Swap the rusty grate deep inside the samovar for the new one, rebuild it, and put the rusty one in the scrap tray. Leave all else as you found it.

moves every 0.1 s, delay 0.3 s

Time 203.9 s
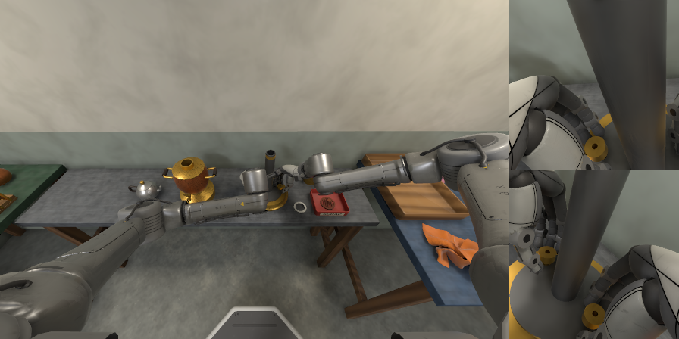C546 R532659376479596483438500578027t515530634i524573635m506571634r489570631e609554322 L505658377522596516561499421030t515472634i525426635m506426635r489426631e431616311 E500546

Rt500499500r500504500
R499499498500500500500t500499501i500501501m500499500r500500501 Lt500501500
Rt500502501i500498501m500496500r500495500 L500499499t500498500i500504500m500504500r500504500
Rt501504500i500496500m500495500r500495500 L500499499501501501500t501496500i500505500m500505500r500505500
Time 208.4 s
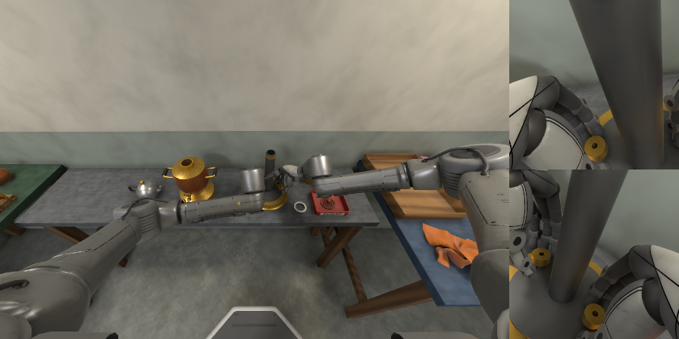C546 R532658376478596485445500584028t515529634i525573635m507573635r489572631e613559318 L505657377523596514554499416030t515473634i525426636m506426635r489426631e429615312 E500546

Rm500501500r500503500
R500498498500499500500m500500499
R500499498
Rm500499500
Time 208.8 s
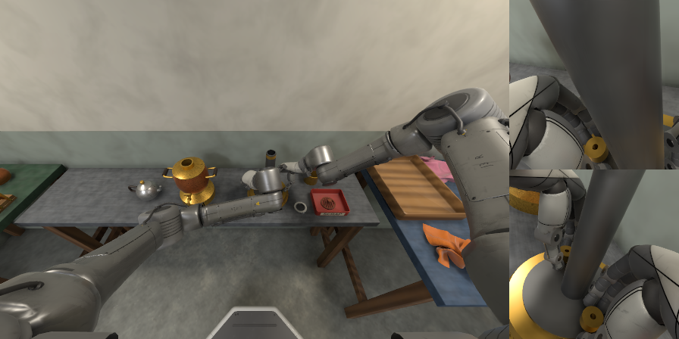C546 R533658377482596480425500566030t515528634i525574635m507575636r489572631e602546326 L505657377518596520575500434030t515473634i525426636m506426635r489426631e437617310 E500546

hold
hold
R498499498500501499500t500501501i500498500m500498500r500498500 L499499499t500497500i500503500m500503500r500503500
Rt500503501i500495500m500495500r500496500 L498499499499500499500t501495500i500505500m500505500r500505500
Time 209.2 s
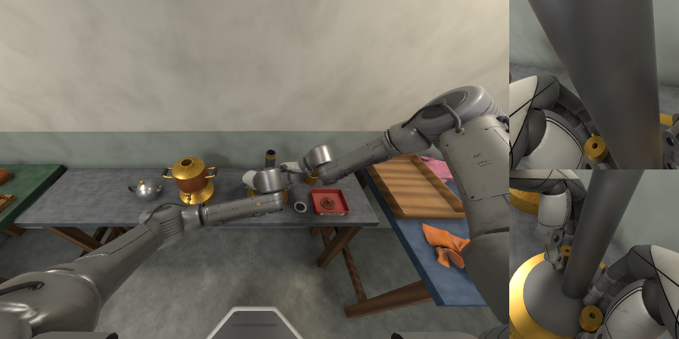C546 R533658377482596480424500565030t515528634i525574635m507574635r489575631e601546326 L505657377517596520575501434030t515473634i525426636m506426635r489426631e437617310 E500546

Rm500495500r500496500 Li500506500r500505500
Rt501505500i500495500m500495500r500495500 Lt501496500i500506500m500505500r500505500
Rt501506500i500495500m500495500r500496500 Lt501496500i500501500m500505500r500505500
Ri500495500m500500499r500496500 L500499499t501496500m500501500r500505500
